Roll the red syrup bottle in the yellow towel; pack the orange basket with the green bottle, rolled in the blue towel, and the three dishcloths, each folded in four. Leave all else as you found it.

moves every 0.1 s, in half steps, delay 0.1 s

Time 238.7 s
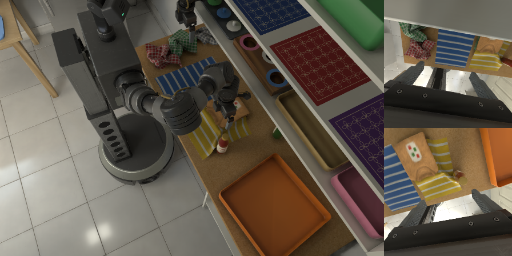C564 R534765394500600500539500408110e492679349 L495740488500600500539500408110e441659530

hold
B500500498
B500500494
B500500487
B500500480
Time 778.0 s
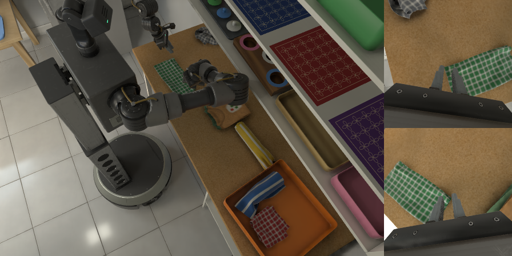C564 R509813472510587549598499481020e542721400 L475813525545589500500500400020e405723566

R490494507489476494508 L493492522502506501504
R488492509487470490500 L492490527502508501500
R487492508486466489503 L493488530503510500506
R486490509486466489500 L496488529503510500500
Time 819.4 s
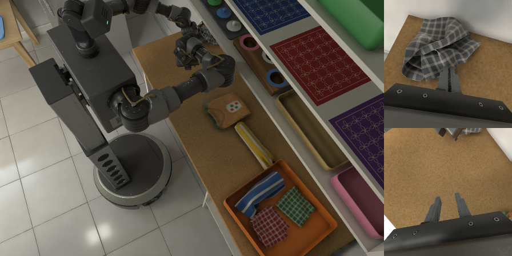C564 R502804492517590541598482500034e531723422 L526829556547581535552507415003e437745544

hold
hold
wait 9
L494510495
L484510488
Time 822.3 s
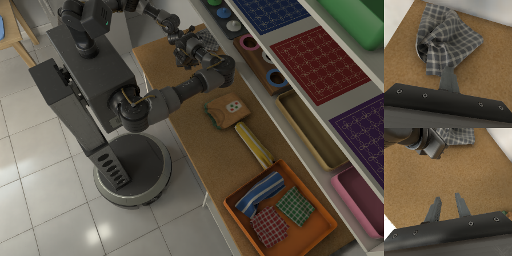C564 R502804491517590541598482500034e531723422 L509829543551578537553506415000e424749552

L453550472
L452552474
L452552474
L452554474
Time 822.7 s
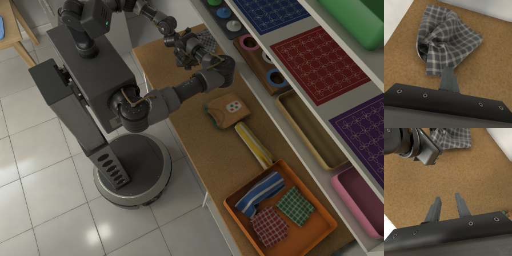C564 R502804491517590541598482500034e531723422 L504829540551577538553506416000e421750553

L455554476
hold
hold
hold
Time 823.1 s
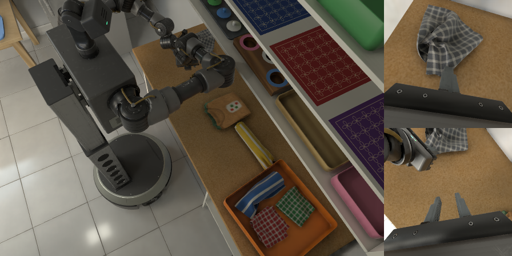C564 R502804491517590541598482500034e531723422 L501829537552577538553506416000e419751553

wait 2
L479532492492502514514
L480512493492502514511
L487494498e509488502
L496480499e510480503
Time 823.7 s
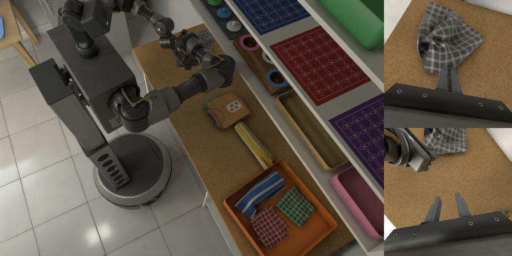C564 R502804492517590541598482500034e531723422 L498829537549579536552506415011e419751554

L501470498498506506500
L501474496498512506504
L500480500498514506500
L499484504497514508506
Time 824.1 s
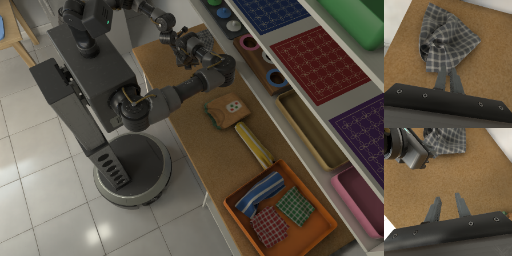C564 R502804492517590541598482500034e531723422 L498824536548582532548507412011e419747555

L500486503497516508500
L499486502498516506500
L497486500498514506500
L498486503498514506504
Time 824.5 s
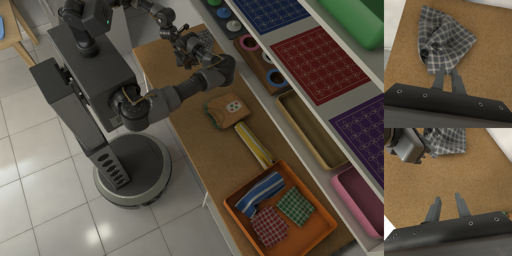C564 R502804492517590541598482500034e531723422 L498821537547584526538507408017e418743557

L496488505498516506500
L495490506498516506500
L495490506496514505500
L497490508496514505505
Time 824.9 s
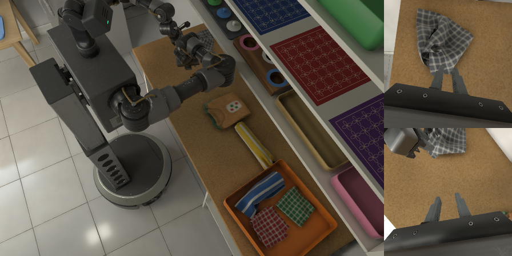C564 R502804492517590541598482500034e531723422 L498818538546586521529507404021e417741559

L494492508498516506500
L494492508498516506500
L493494510498516506500
L493494510498514506504
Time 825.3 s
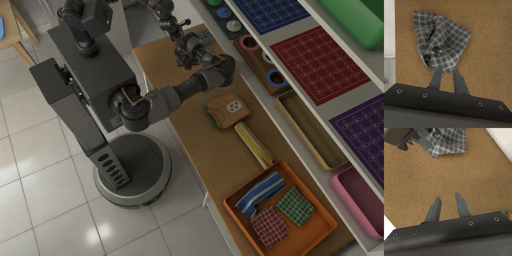C564 R502804492517590541598482500034e531723422 L497816539545588514518507402026e414738560

L493496510498514506500e495482506
L493496510498516506500
L493496512498516506500
L492496514498514506504
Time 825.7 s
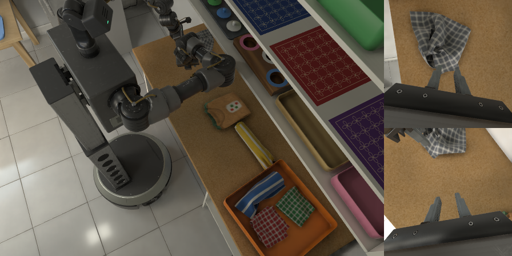C564 R502804492517590541598482500034e531723422 L495816541542590508507506400030e413735562

L489498514498514506500
L490500513498514506500
L494500508498510503500
hold
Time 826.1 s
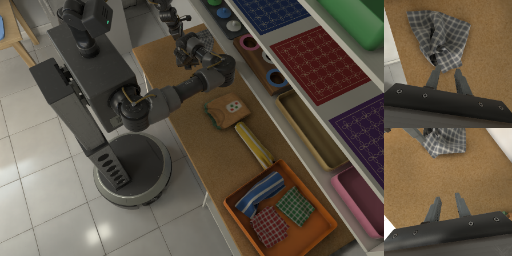C564 R502804492517590541598482500034e531723422 L493815544539592503497504400034e411733563

hold
hold
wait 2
L500502500
hold
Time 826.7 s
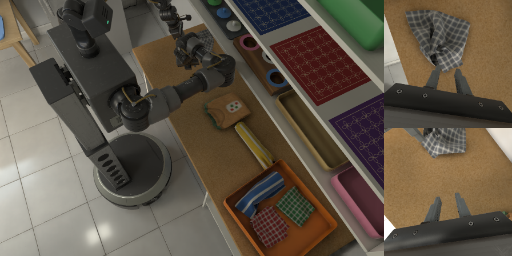C564 R502804492517590541598482500034e531723422 L493815545538592502495504400034e411733563

hold
L500500497
hold
hold
R503504502503502500500 L500498503501498498500
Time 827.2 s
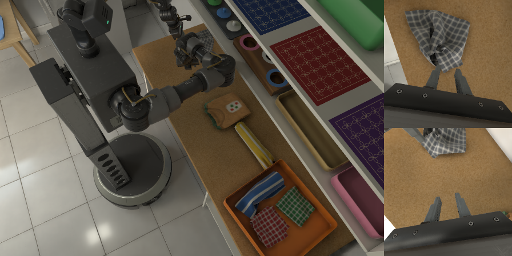C564 R502804492517590541598482500034e531723422 L493815544538592502495504400034e411733563

R508508506503504500500 L502496507501494496500
R516514509506506502500 L506492512500490493500
R521518516509508502500 L510492517502486491500
R526522519510510503500 L513492522503482490500
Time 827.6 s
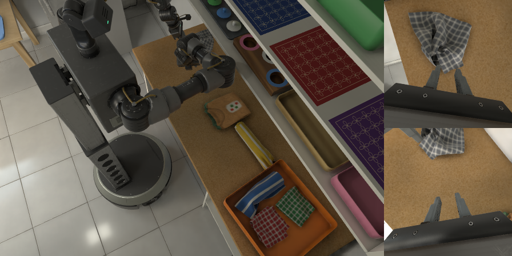C564 R504805493518589542598482497034e531724421 L494814546541591503499504400034e410734563

R528522523510512503500 L518492523501480488500
R528522523510512503500 L522492527501480486500
R529520524512512501503 L524494531501482486500
R531520526513512502500 L526494532502480487500
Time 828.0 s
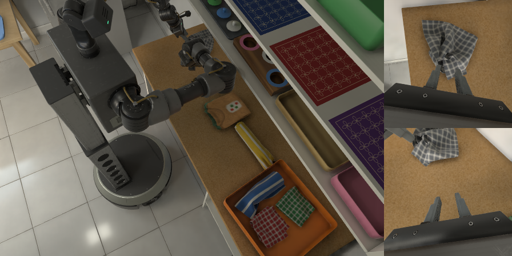C564 R509810497519586547598484488034e532730419 L497813550547588510512505401034e408735564

R531516528513512502500 L529494532502480487500
R531516528510512503500e500514497 L532496531502480487500
R530514530509508504500 L535498534502480487500e512508494
R529514532508506506500 L537500538501478488500e519506492
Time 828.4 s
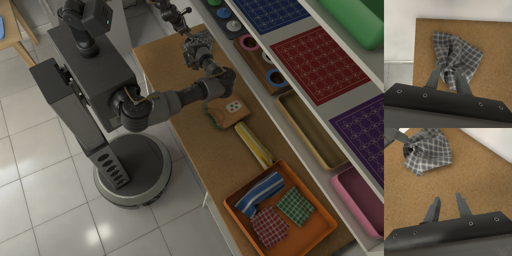C564 R515814503522583552597487479037e532735417 L503812557553583518526504404034e409737563

R530512533506508505500 L542502541500478490500
R530512533506508505500 L549506542500478493500
R531510536506506505500 L552508544500478493500
R532512537508506506500 L555510544500478493500
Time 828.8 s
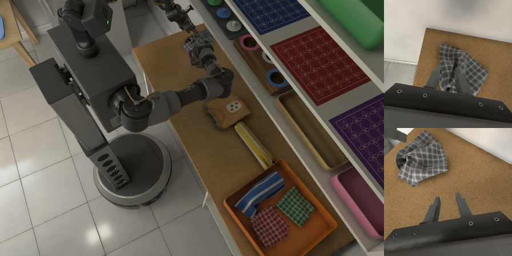C564 R522817510522581555596493473037e530738418 L513813566555579527542502409034e416740559

R531510538508508506500 L556512542500478493500
R528508536506508505500 L549516535501486498500
R526504532505506504500 L543518530499494502500
R521504526505504504500 L533516522498500503500e550498470
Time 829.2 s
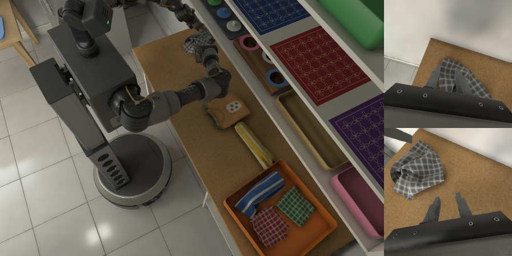C564 R528819518521579557595498468037e528741421 L523816574553578534553501415034e427743552

R516502519 L525512514498500503500
R507500510502502501500
hold
L499498502
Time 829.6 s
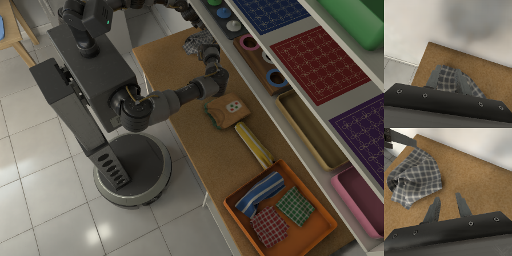C564 R531819521521579558594500466037e526742423 L527818576552579533553500415034e432742549

L499500502
hold
L500500500
L502498501500504500500
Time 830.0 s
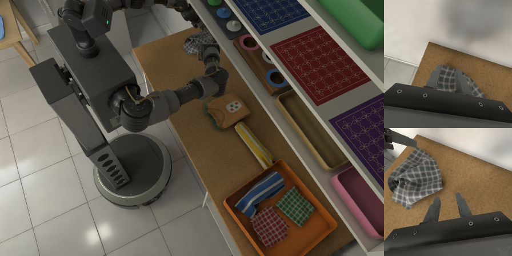C564 R531819521521579558594500466037e526742423 L527818577552579533553500415034e432743549

L500498503501506498503
L500500503501508498500
L500502503501510498500
L502500504501512498500
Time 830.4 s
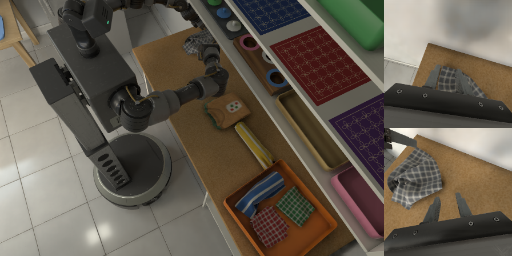C564 R531819521521579558594500466037e526742423 L528818577554578531549500413037e431743550

L502500504500512497500
L502500504501514496500
L502504504502514497500
L503504502501512498500
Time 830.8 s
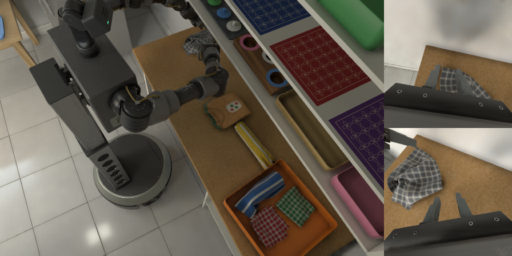C564 R531819521521579558594500466037e526742423 L528818578558577526541500409037e429743551

L503504502501512498500
L503504502500514497500
L502504501501514496500
L502504501500512497500
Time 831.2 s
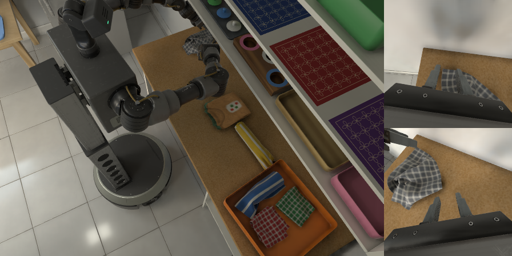C564 R531819521521579558594500466037e526742423 L529819579561576522534500406037e429743551

L502506501501512498500
L504506501501514498500
L503510500501512498500
L503514500500508497500
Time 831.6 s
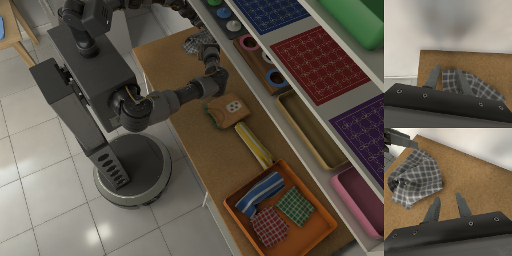C564 R531819521521579558594500466037e526742423 L529820579564575516524500403037e429744550

L503520500
L503526500501502498500
L503528500
L500526500
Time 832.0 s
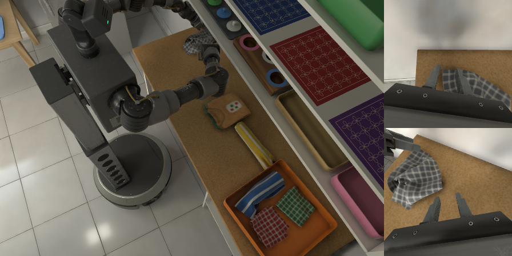C564 R531819521521579558594500466037e526742423 L530825579565574514521500402037e431748547

L500516500
L500506500
hold
hold
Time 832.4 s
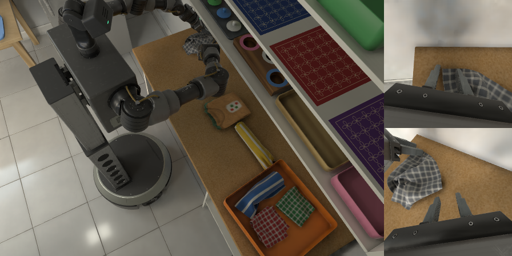C564 R531819521521579558594500466037e526742423 L530828579565574515521500402037e432749546

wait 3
L500498503
hold
hold
L500500497
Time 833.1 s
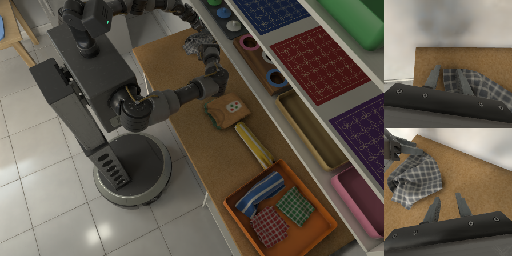C564 R531819521521579558594500466037e526742423 L530827579565574515521501402037e432749546

hold
L500502497
L501506496497500500500
L502508494
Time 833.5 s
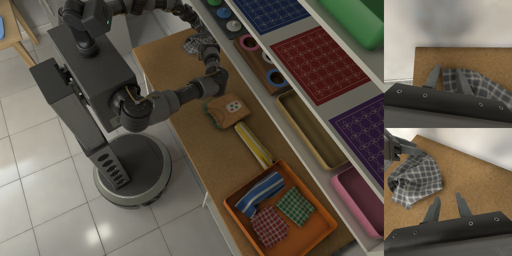C564 R531819521521579558594500466037e526742423 L530828579565574515521501402037e432749546

L502506497
L504504498500502500495
hold
L503506500
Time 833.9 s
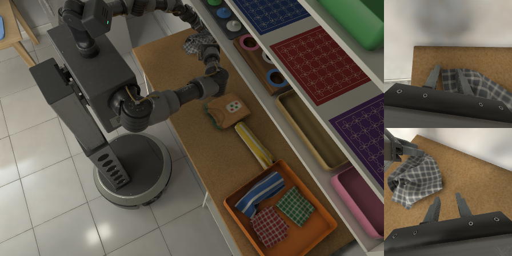C564 R531819521521579558594500466037e526742423 L530828579566574513521499402037e434750545

L502506501
L502506501502498501493
hold
hold
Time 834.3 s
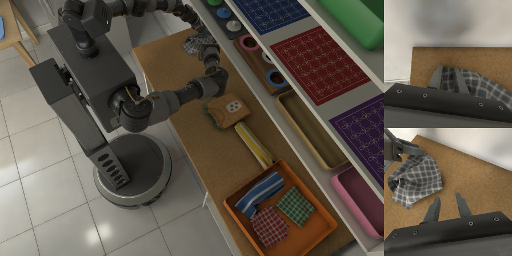C564 R531819521521579558594500466037e526742423 L531828578566574513521499402025e434750544

L499506502500500500500
L499508502500500500494
hold
L499508502500500503497
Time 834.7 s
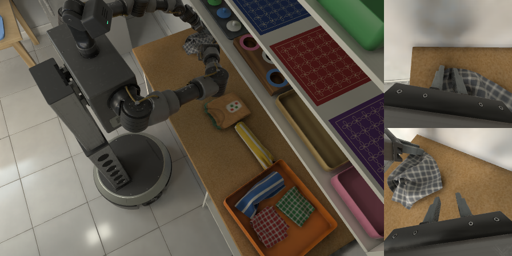C564 R531819521521579558594500466037e526742423 L531828578566574513521499402020e434750544

hold
L499508502500500503496
hold
L498508503500500500497
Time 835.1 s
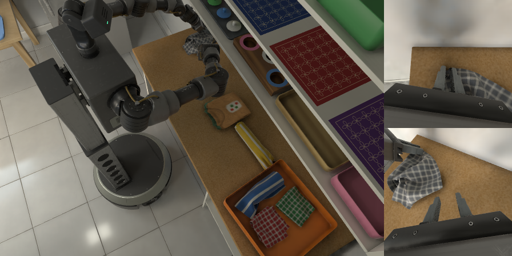C564 R531819521521579558594500466037e526742423 L531828578566574513520499402013e434750544

hold
L499508504502498501494
L499508504500498503494
hold
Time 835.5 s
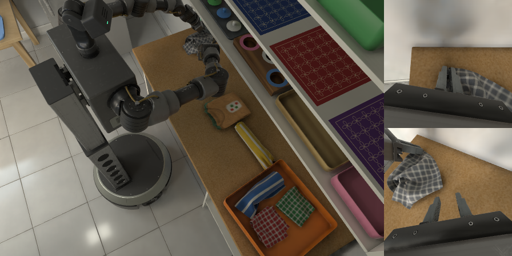C564 R531819521521579558594500466037e526742423 L531828578566574514521500402002e434750544

L499510502
hold
hold
L497508500
hold
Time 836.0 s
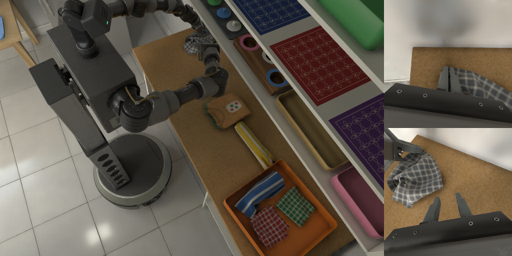C564 R531819521521579558594500466037e526742423 L531828578566574514521499402002e435750544

L499510502
hold
hold
hold
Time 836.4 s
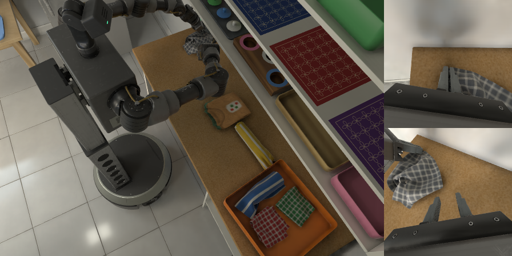C564 R531819521521579558594500466037e526742423 L531828578566574514521499402002e435750544

hold
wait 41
R500500497 L497500500
R497498490500498500500 L496490499500500500500
R495494484501496498500 L488480496501502498500
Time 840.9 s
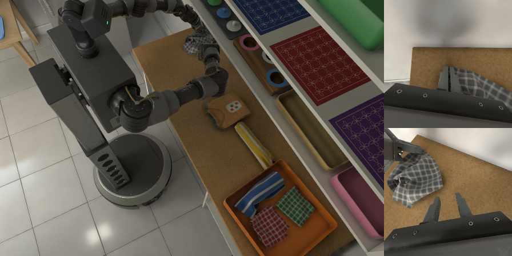C564 R531819521521579558594500466037e527742422 L531828578565575513521499402002e433750545

R494490475502494497503e521488476 L476470489502504497500
R488488469502494497500 L460464480501506496500
R487486468502494497500 L452462474502508494500
R485488466502492497500 L452460474502510494500
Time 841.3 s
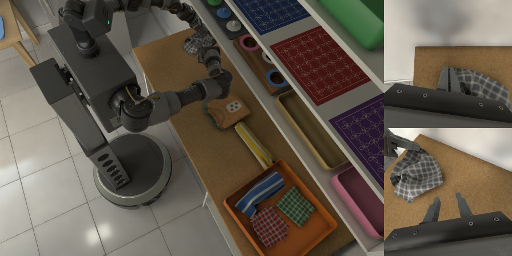C564 R529817517521577560595498469040e530740418 L527824576567573513519500402002e425747552

R487488468502490497500 L458458473499512494500
R486488469504490498500 L463454472499512494500
R486486469505488496500 L466454469499512494500e447474527
R484484468504488495500 L468454469499512494500e452474524
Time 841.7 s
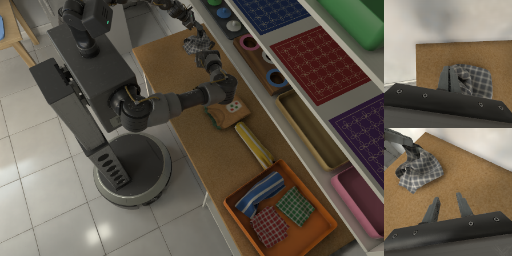C564 R526815510518576562597497475040e535739411 L518815571571570509512500401002e410744561

R484484468504490495500 L468456469499512494500e454476521
R483486470504490495500 L465456466501512496500
R486488469504488495500 L467456468501512498500
R484486468504488498500 L468458466502514501500
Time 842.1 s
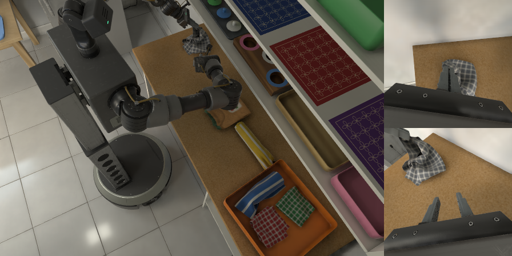C564 R523811504516573566598494482040e538738404 L511806565574568503504500400002e400739565

R485486466504488498500e514492465 L468460463502514501500
R487486468505490496500e512490467 L467460460502514501500
R487488470505490496500 L468460459502514501500
R487488470506488499500 L471460458502514501500
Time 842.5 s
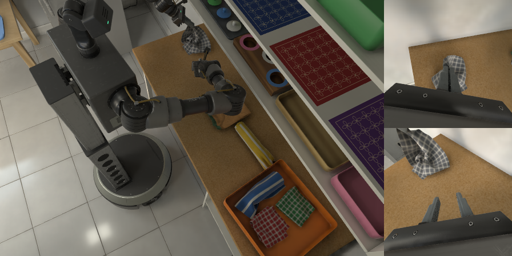C564 R520809497513571569599492490040e541736397 L504798557573568498495502400002e393734568

R488488469506488502500 L471460458502514501500
R490488467506488502500 L472460457502514504500
R490488467507488500500 L475458456502514504500
R490488467507488500500 L476458455502514504500
